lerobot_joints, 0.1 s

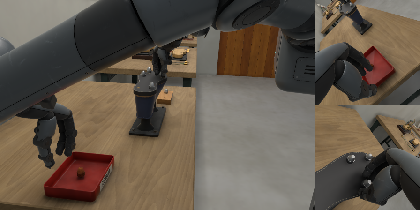R joints 105 57 -106 130 71 -89 143, 505 -113 178, -1 1 -100, 66 -75 -1, 25, tips 16 26 123, 25 68 124, 6 68 125, -13 41 65. L joints 74 89 -107 66 -24 75 64, 512 452 135, -1 0 -100, -9 100 0, 30, tips 17 -24 123, 26 -70 125, 6 -70 125, -13 -40 67. Torso joints 648. Base. Camera 164 837 416, 33 -88 -34, -93 -35 2
{"right_j1.pos": 104.7, "right_j2.pos": 57.0, "right_j3.pos": -106.0, "right_j4.pos": 129.6, "right_j5.pos": 71.0, "right_j6.pos": -88.8, "right_j7.pos": 142.7, "right_grip.pos": 26, "right_thumb_x.pos": 16.2, "right_thumb_y.pos": 26.4, "right_thumb_z.pos": 123.2, "right_index_x.pos": 25.4, "right_index_y.pos": 68.1, "right_index_z.pos": 124.4, "right_middle_x.pos": 5.6, "right_middle_y.pos": 68.0, "right_middle_z.pos": 124.6, "right_ring_x.pos": -13.2, "right_ring_y.pos": 40.6, "right_ring_z.pos": 65.1, "left_j1.pos": 73.5, "left_j2.pos": 88.6, "left_j3.pos": -106.6, "left_j4.pos": 66.1, "left_j5.pos": -24.1, "left_j6.pos": 74.7, "left_j7.pos": 64.1, "left_grip.pos": 31, "left_thumb_x.pos": 16.5, "left_thumb_y.pos": -23.6, "left_thumb_z.pos": 123.2, "left_index_x.pos": 25.6, "left_index_y.pos": -70.0, "left_index_z.pos": 125.2, "left_middle_x.pos": 5.6, "left_middle_y.pos": -69.8, "left_middle_z.pos": 124.5, "left_ring_x.pos": -13.1, "left_ring_y.pos": -40.0, "left_ring_z.pos": 66.7, "t1.pos": 648.4, "forward.pos": 0.0, "left.pos": 0.0, "turn_left.pos": 0.0}

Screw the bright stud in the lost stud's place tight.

{"right_j1.pos": 104.0, "right_j2.pos": 67.0, "right_j3.pos": -111.3, "right_j4.pos": 136.7, "right_j5.pos": 53.4, "right_j6.pos": -73.6, "right_j7.pos": 120.4, "right_grip.pos": 27, "right_thumb_x.pos": 17.2, "right_thumb_y.pos": 25.5, "right_thumb_z.pos": 123.3, "right_index_x.pos": 25.8, "right_index_y.pos": 68.0, "right_index_z.pos": 124.4, "right_middle_x.pos": 5.6, "right_middle_y.pos": 68.4, "right_middle_z.pos": 124.5, "right_ring_x.pos": -13.3, "right_ring_y.pos": 40.1, "right_ring_z.pos": 66.8, "left_j1.pos": 73.3, "left_j2.pos": 88.3, "left_j3.pos": -106.6, "left_j4.pos": 65.8, "left_j5.pos": -23.9, "left_j6.pos": 74.7, "left_j7.pos": 63.9, "left_grip.pos": 32, "left_thumb_x.pos": 16.4, "left_thumb_y.pos": -23.6, "left_thumb_z.pos": 123.2, "left_index_x.pos": 25.7, "left_index_y.pos": -70.1, "left_index_z.pos": 125.1, "left_middle_x.pos": 5.6, "left_middle_y.pos": -69.7, "left_middle_z.pos": 124.5, "left_ring_x.pos": -13.3, "left_ring_y.pos": -40.0, "left_ring_z.pos": 66.8, "t1.pos": 649.6, "forward.pos": -0.1, "left.pos": 0.0, "turn_left.pos": 0.0}
